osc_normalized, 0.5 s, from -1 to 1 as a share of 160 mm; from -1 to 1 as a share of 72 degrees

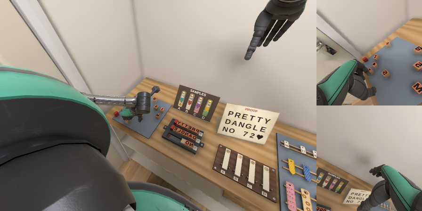R 552 52 1225, 0 0 -100, 100 0 0, 96, tips 15 -12 123, 21 106 124, 4 106 125, -13 107 122, -28 104 102. L 302 378 886, 6 0 -100, 6 -100 1, 22, tips 15 -21 124, 15 -73 125, 6 -44 75, -10 -41 66, -21 -39 59. Base. Head 37 46. Camera 83 49 1390, 52 42 -74, 60 -80 -3

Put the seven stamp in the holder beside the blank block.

[0.000, 0.000, 0.000, 0.000, 0.000, 0.000, -1.00, 0.000, 0.000, 0.000, 0.000, 0.000, 0.000, 0.000, 0.000, 0.000, 0.000, 0.000, 0.000, 0.000, 0.000, 0.000, -0.083, 0.343, -0.112, -0.010, 0.031, 0.265, 0.53, 0.000, 0.000, 0.000, 0.000, 0.000, 0.000, 0.000, 0.000, 0.000, 0.000, 0.000, 0.000, 0.000, 0.000, 0.000, 0.000, 0.000, 0.000, 0.000, 0.000]
